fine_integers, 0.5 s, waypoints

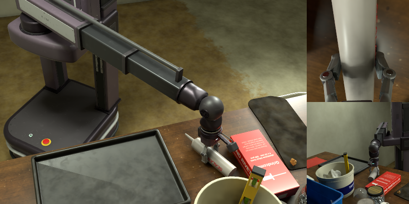R 303 884 18, 7 17 -98, 92 -38 0, 43. Camera 1077 1001 963, -67 -29 -69, -44 90 5
30254,88389,1803,-25189,-16805,-2430,4300

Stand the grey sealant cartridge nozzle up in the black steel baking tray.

30271,88447,3598,-25190,-16806,-2439,3319
